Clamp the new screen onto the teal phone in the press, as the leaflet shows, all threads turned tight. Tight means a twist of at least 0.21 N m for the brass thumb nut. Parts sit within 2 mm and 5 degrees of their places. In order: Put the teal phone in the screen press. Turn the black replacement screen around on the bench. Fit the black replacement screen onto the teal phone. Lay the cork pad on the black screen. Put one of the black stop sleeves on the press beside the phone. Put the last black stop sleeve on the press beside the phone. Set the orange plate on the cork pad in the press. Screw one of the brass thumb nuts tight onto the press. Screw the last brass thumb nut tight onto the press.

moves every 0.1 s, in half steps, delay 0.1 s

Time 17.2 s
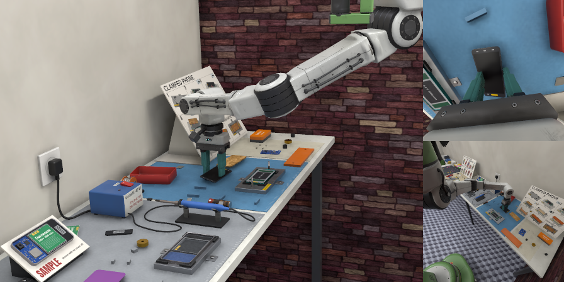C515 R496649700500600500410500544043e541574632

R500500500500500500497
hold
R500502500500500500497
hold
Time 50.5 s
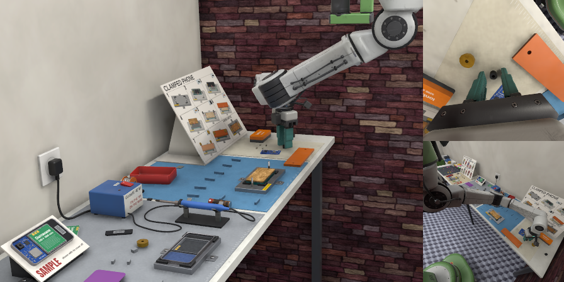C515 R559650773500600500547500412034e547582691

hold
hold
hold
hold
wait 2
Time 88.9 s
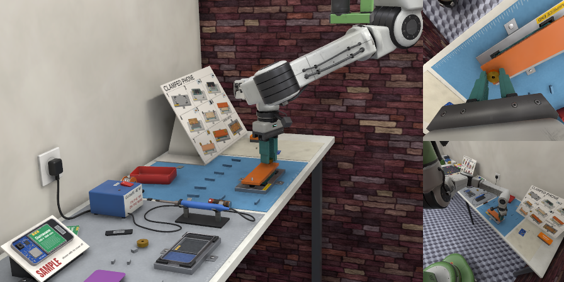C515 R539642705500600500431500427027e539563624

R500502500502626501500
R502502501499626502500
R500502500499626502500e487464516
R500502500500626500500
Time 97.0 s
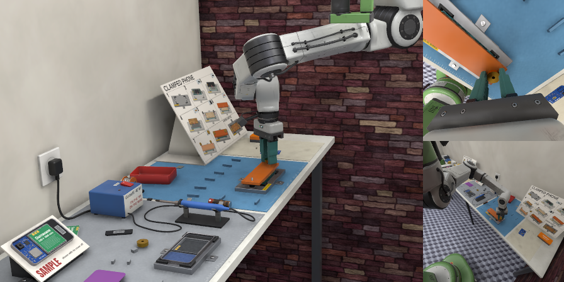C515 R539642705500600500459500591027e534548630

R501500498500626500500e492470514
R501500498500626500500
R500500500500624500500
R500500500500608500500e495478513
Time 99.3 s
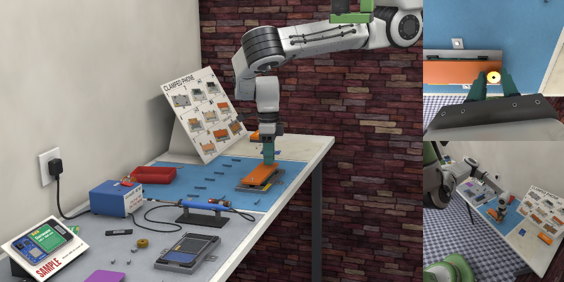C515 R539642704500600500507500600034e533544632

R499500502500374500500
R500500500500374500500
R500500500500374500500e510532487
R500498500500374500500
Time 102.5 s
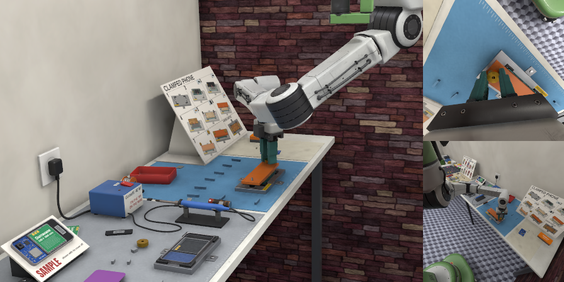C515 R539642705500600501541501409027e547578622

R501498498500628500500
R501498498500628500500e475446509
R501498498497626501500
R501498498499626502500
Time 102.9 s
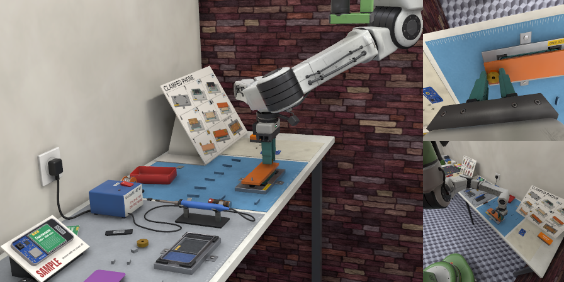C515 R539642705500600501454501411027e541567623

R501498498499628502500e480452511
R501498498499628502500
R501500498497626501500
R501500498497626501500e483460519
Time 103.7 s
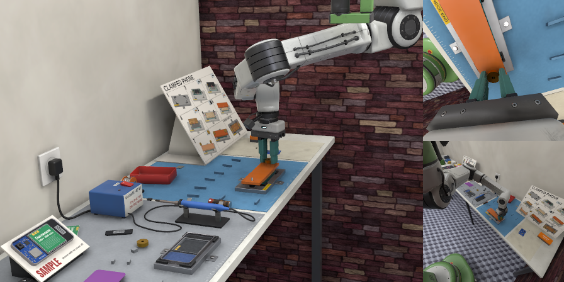C515 R539642704500600500417500555027e534550629

R503500499500628500500e491468516
R503500499500626500500
R503500499500626500500e492470519
R503500499500626500500
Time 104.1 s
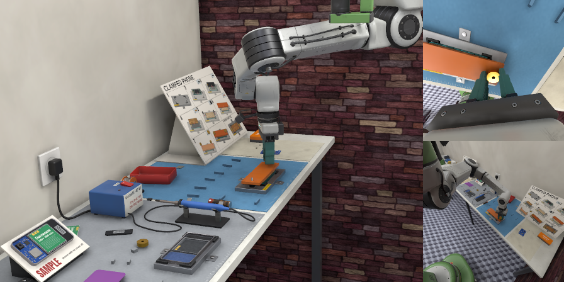C515 R539642705500600500492500600027e533544632

R503500499500618500500
R501500498500600500500e497482514
R501500498500572500500
R501500498500536500500
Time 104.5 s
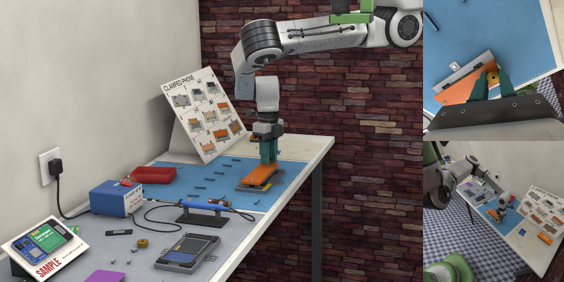C515 R539642705500600500575500566027e532539635

R501498498500512500500
hold
hold
R503498499500498500510
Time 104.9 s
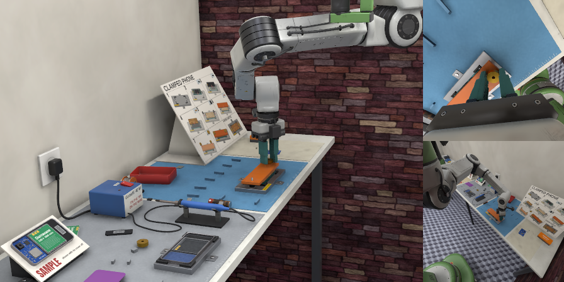C515 R539642705500600500585500553027e531538635

R503498499500498500507
hold
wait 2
R500500500500500500500
R500500500500488500500
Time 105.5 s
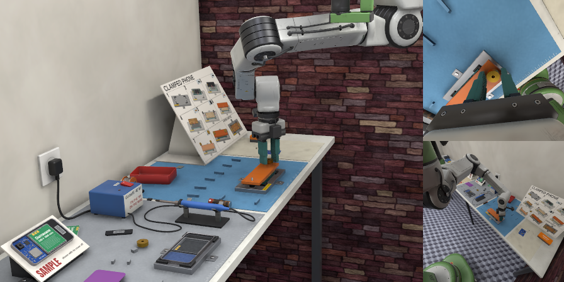C515 R540642704500600500585500553034e531538635

R500500500500456500500
R500500500500422500500e502512494
R500500500500394500500
R499498502500380500500
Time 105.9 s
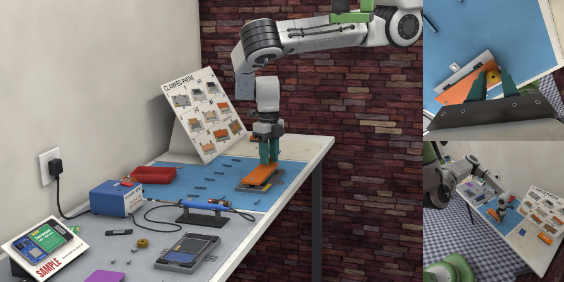C515 R540642704500600500566500575034e532540634

R500498500500376500500e505522487
R500500500500376500500
R500500500500374500500
R500500500500374500500e509530484
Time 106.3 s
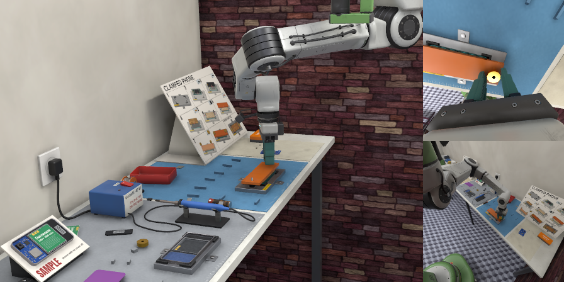C515 R539642704500600500485500599034e533545631

R500498500500374500500
R500500500500374500500e510530487
R502500501500374500500
R502500501500374500500
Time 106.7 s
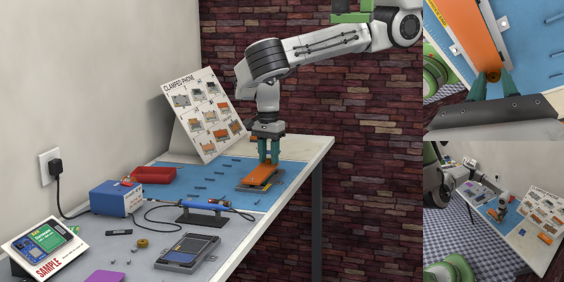C515 R539642704500600500419500559034e535552628

R500500500500376500500e512536486
R500500500500376500500
R500498500500374500500e516538487
R500498500500374500500
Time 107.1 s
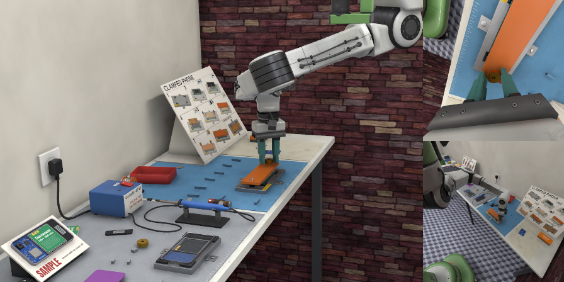C515 R539642704500600500403500475034e538559625

R500500500500374500500e520542489
R501502498500374500500
R500500500500374500500e523548492
R500500500500376500500
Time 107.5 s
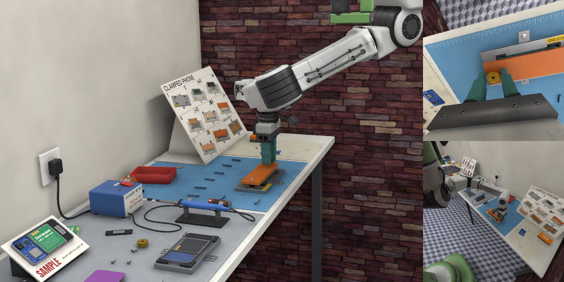C515 R539642704500600500460500408034e542569623

R500498500500376500500e526550495
R502498501500374500500
R500500500500374500500e532552500
R500500500500382500500
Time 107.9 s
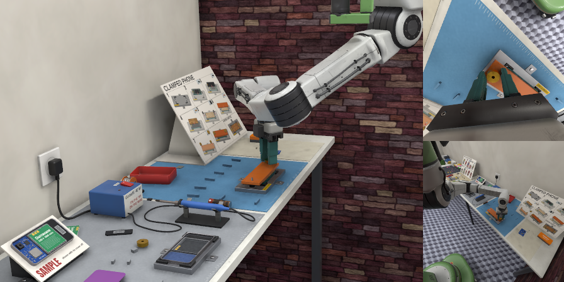C515 R539642704500600500556500417034e548580622

R500500500500402500500e527542502
R502500501500430500466
R502500501500464500500
hold
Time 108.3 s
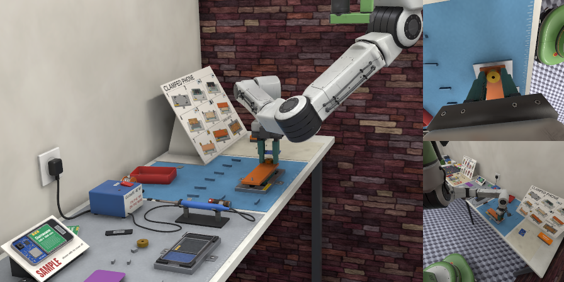C515 R539642704500600500596500473034e553589623

R500500500
hold
hold
R502498501500514500500
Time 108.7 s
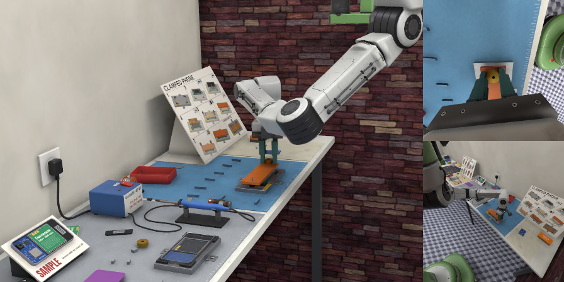C515 R539642704500600500598500478027e554589623

R502498501500546500500
R502498501500578500500e474460494
R502498501500604500500
R503498499500620500500e465442496
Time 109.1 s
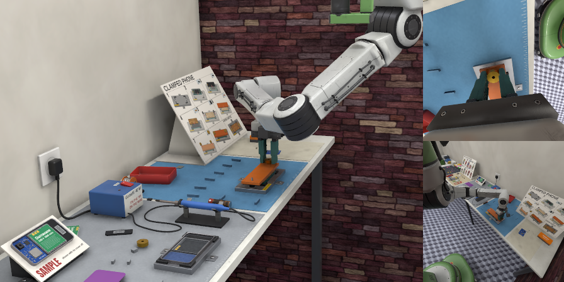C515 R539642704500600500587500451027e551585622

R503498499500624500500
R503498499500626500500e469444502
R503498499500626500500
R503498499500626500500e474446506
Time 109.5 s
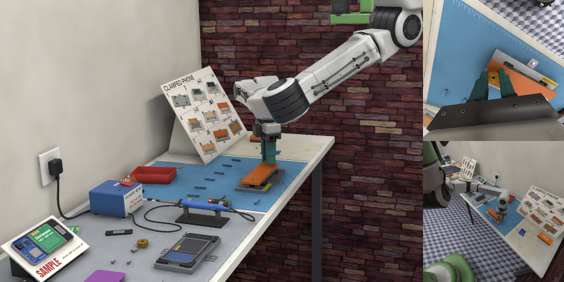C515 R539642704500600500530500405027e545574622

R503498499500626500500
R503498499500626500500e477448510
R503500499500626500500
R503500499500624500500
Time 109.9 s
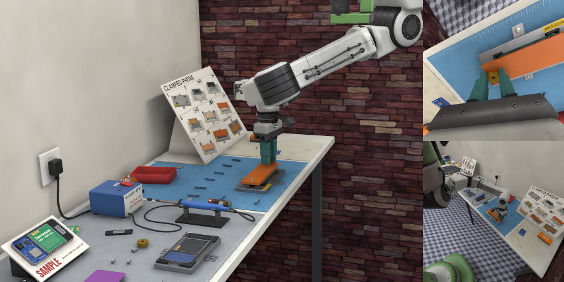C515 R539642705500600500435500424027e540564624

R503500499500624500500e484458513
R501500498500626500500
R501500498499626502500
R501500498499626502500e486462518
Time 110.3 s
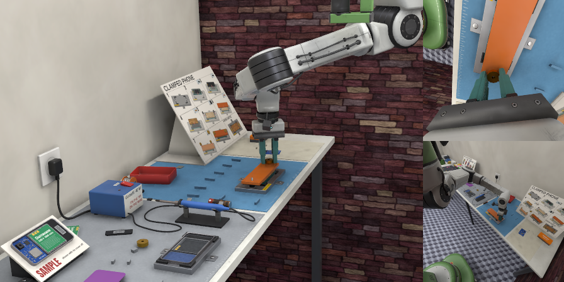C515 R539642705500600500400500503027e536555627

R501500498499626502500
R501500498499626502500
R501500498500626500500e489464515
R501500498500626500500
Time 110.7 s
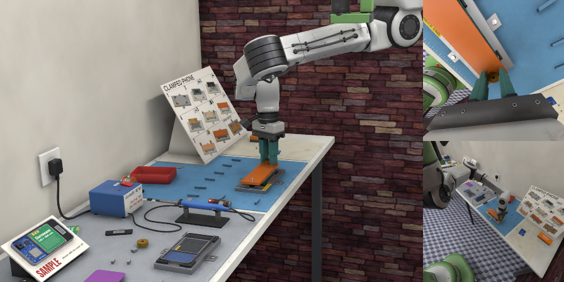C515 R539642705500600500440500580027e534549630

R501500498500626500500
R501500498500626500500e493472517
R501500498502626501500
R500500500502618501500
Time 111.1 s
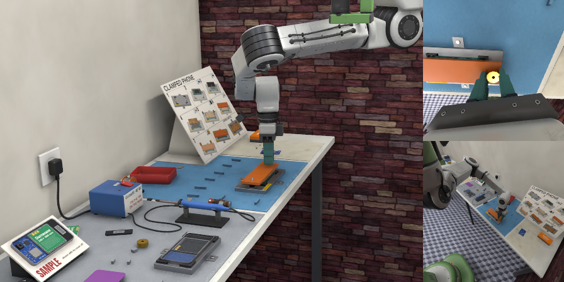C515 R539642704500600500525500597027e532542633

R500500500500598500500e495480511
R500500500500570500500
R500500500500536500500
R500500500500512500500
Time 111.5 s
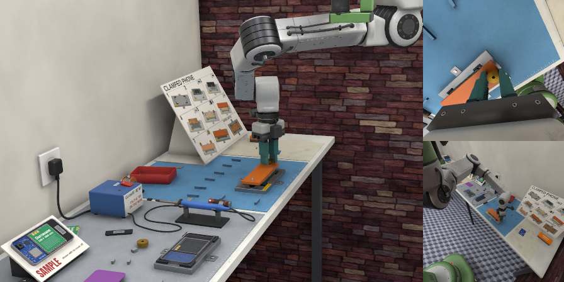C515 R539643704500600500582500558027e531538636

hold
hold
R500500500500500500510
R500500500500500500507
hold
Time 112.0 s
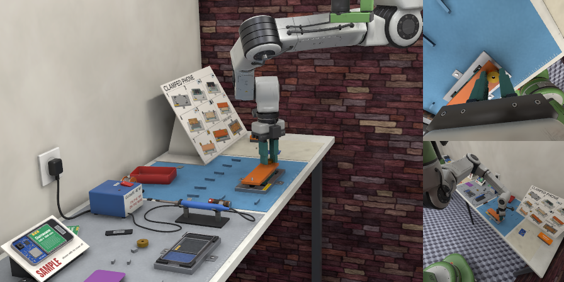C515 R539643704500600500585500553027e531538636

hold
R502498501500488500500
R502498501500460500500
R500498500500428500500
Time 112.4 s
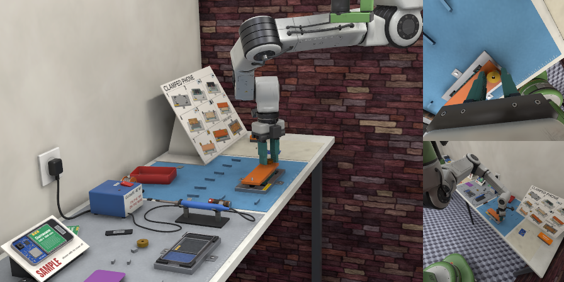C515 R539642705500600500581500559034e531538636

R501500498500402500500e503514486
R501500498500388500500
R500500500500382500500
R500500500500380500500e505522487
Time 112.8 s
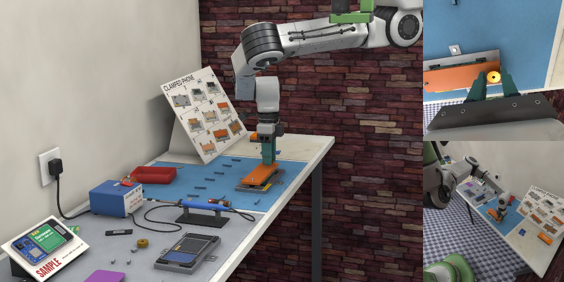C515 R540642704500600500534500594034e532542633

R500500500500380500500
R502498501500380500500
R500498500500380500500e508526486
R500500500500382500500
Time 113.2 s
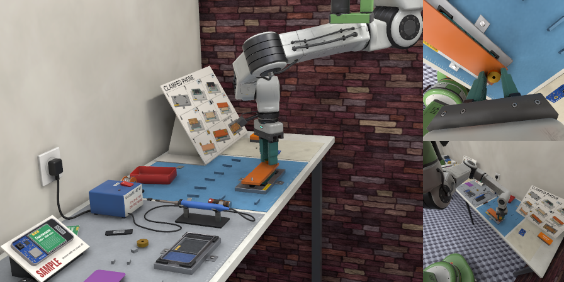C515 R540642704500600501442499581034e534547630

R500500500500382500500
R502500501500380500500e511536489
R500500500500380500500
R500500500500382500500e512532487
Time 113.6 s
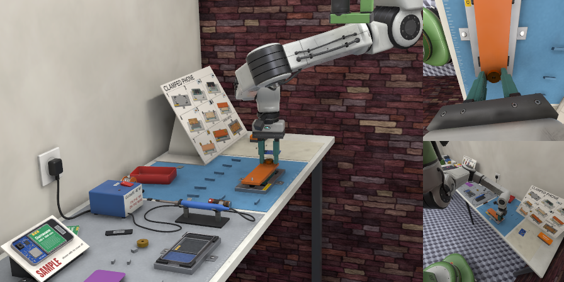C515 R539642704500600500401499510034e536554627

R500500500500382500500
R500500500500380500500
R500498500501380498500e518540488
R500498500500388500500
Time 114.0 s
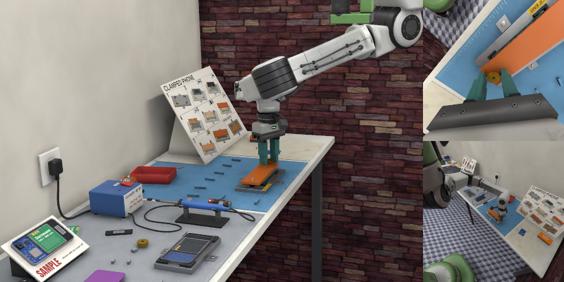C515 R539643704500600500427500432034e539562625

R500500500500408500500
R502500501500436500466
R502500501500468500500
R500500500500490500500
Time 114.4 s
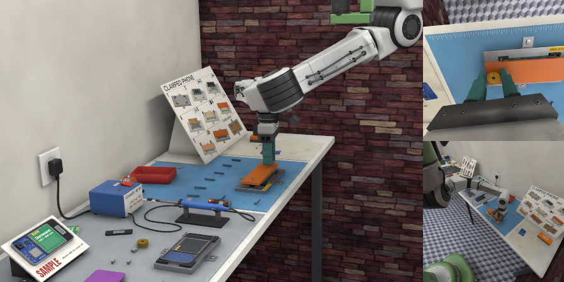C515 R540642704500600500476500403033e542569623

hold
hold
hold
R500500500500512500500e494486500
R500500500500538500500
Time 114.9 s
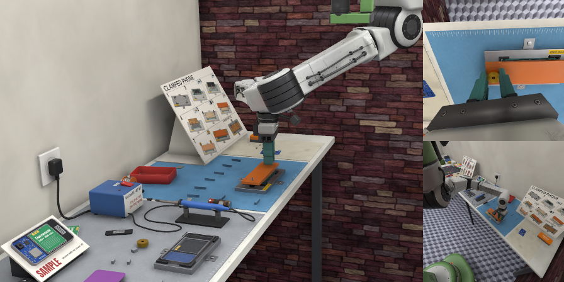C515 R540642704500600500478500403027e542570623

R500500500500568500500
R500500500500594500500
R500500500500608500500e483462510
R500500500500612500500
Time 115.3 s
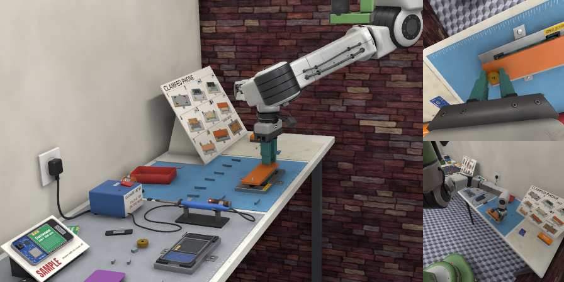C515 R540642704500600500439500421027e540564624

R500500500500612500500e483460515
R500500500500612500500
R500500500500614500500e486462514
R502500501500614500500
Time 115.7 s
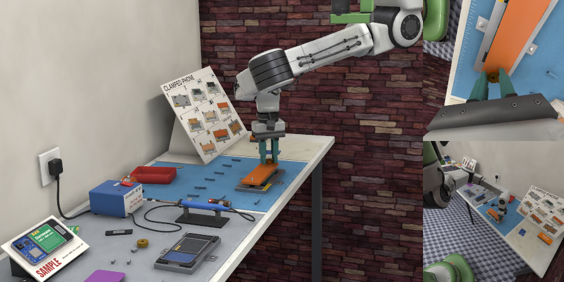C515 R539642704500600500402500479027e537556626

R502500501500612500500
R502500501500612500500e489470515
R502500501500608500500
R502500501502594501500e493474512
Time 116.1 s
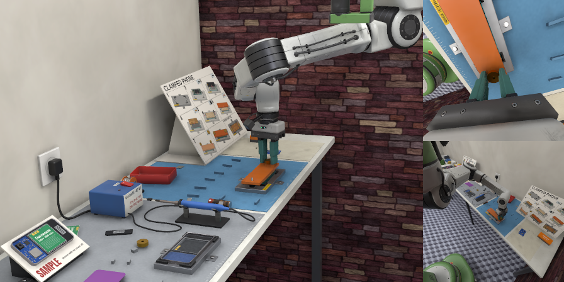C515 R539643704500600500423500564027e534550629

R502500501502578501500
R503500499500564500500
R503500499500556500500
R503500499500552500500
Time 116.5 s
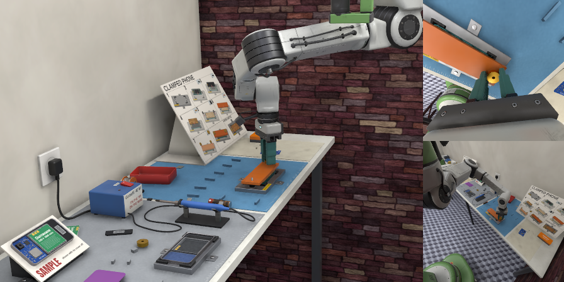C515 R539643704500600500471500596027e533545632

R503500499500550500500e496486509
R503500499500550500500
R503500499500548500500
R503500499500536500500
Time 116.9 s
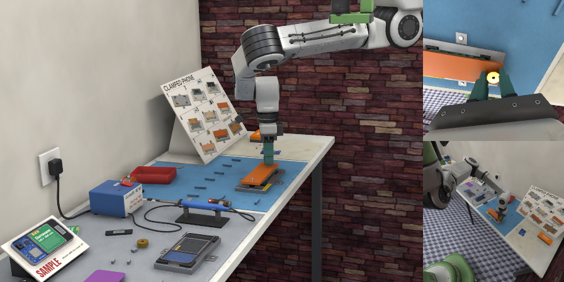C515 R539643705500600500506500600027e532543633

R500500500500494500500
hold
hold
hold
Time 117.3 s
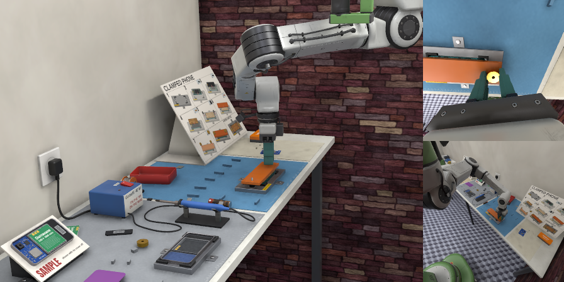C515 R539643705500600500512500599027e532543633

hold
R500500500500500500512
hold
hold
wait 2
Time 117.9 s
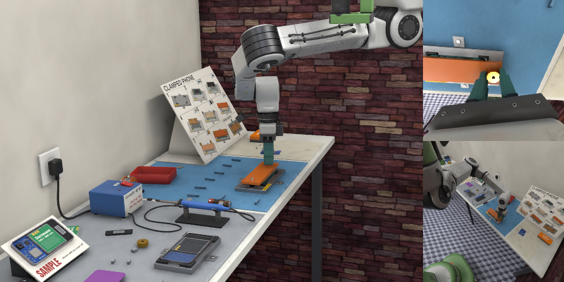C515 R539643704500600500512500599033e532543633

R500498500
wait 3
R502492501500500500503
R502482501
R500464500
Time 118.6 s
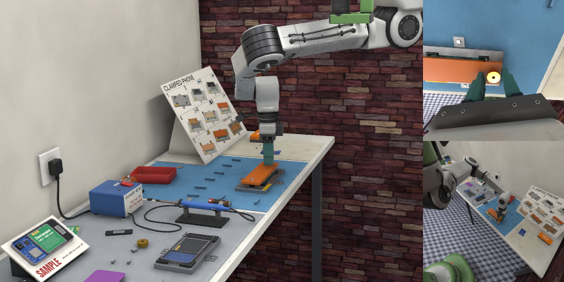C515 R539642705500600500512500599039e532543633

R501450498
R501442498
R502442501e500440506
R500456500e499440513
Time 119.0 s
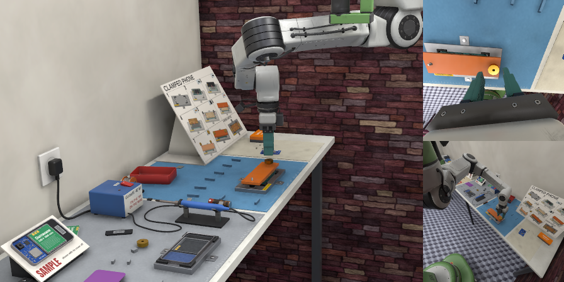C515 R539633704500600500512500599042e533537631

R500472500e500454511
R500488500e500480504
hold
hold
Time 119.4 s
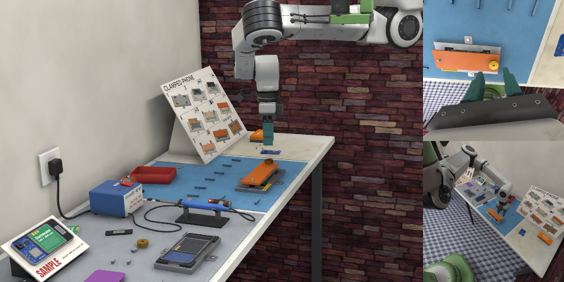C515 R539626704500600500512500599042e533527633

hold
hold
Re499480513
Re498462525
Re499458530
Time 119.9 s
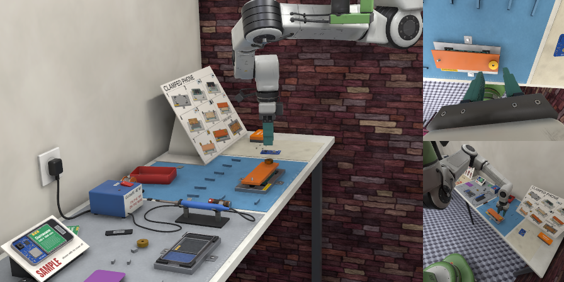C515 R539626705500600500512500599042e532526633

hold
hold
hold
B500501500
